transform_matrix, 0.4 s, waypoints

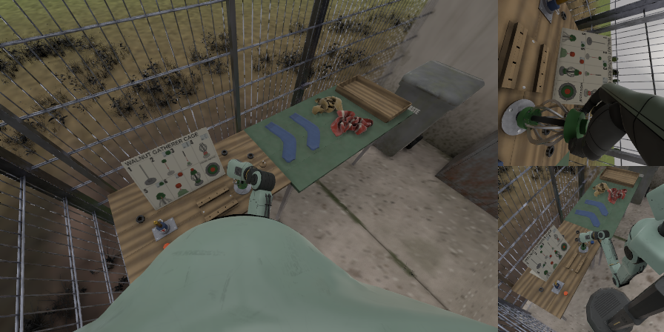R 577 -21 196, 65 -23 -72, 33 94 -1, 32, tips 19 22 148, 20 92 150, 8 54 76, -14 51 68. Base. Camera 100 -7 929, 56 -6 -83, -10 -99 0
matrix: -0.683 0.332 0.650 0.577 0.237 0.943 -0.234 -0.021 -0.691 -0.006 -0.723 0.196; gripper: 0.032; thumb: 0.019 0.022 0.148; index: 0.020 0.092 0.150; middle: 0.008 0.054 0.076; ring: -0.014 0.051 0.068
base: 0.000 0.000 0.000

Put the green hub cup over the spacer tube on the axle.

matrix: -0.683 0.332 0.651 0.578 0.236 0.943 -0.233 -0.021 -0.691 -0.006 -0.723 0.188; gripper: 0.018; thumb: 0.022 0.049 0.142; index: 0.023 0.064 0.144; ring: -0.014 0.052 0.067
